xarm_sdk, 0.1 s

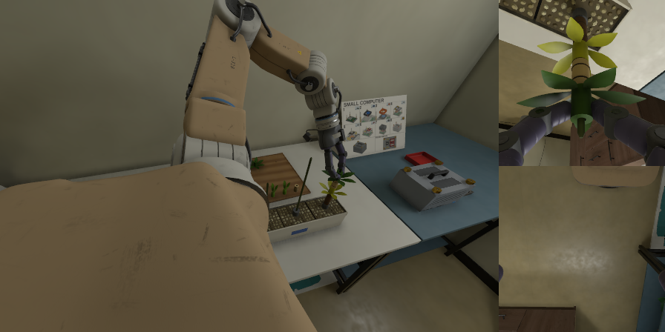R 366 -182 307, 0 0 -100, 0 100 0, 126, tips 0 -74 146, 0 74 147. L 394 412 246, 26 -42 -87, 85 53 0, 11, tips 0 14 145, 0 -14 146. Base. Head 77 40. Camera 39 84 615, 17 74 -65, 97 -23 0
right.set_servo_cartesian([366.3, -181.6, 307.1, -180.0, -0.1, 180.0])
right.set_gripper_position(850)
right.move_thumb(0.0, -74.4, 146.1)
right.move_index(0.0, 73.7, 146.7)
left.set_servo_cartesian([393.5, 412.0, 246.1, -179.8, 29.9, 122.0])
left.set_gripper_position(74)
left.move_thumb(0.0, 13.8, 145.2)
left.move_index(0.0, -13.8, 145.9)
base.move(0.0, 0.0, 0.0)
head.move(76.9, 40.4)

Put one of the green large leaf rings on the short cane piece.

right.set_servo_cartesian([366.4, -181.6, 307.1, -179.9, -0.1, 180.0])
right.move_index(0.0, 73.6, 146.8)
left.set_servo_cartesian([393.9, 412.0, 246.6, -179.8, 29.9, 122.0])
left.set_gripper_position(0)
left.move_thumb(0.0, 14.8, 145.2)
left.move_index(0.0, -14.8, 145.9)
head.move(76.8, 40.5)
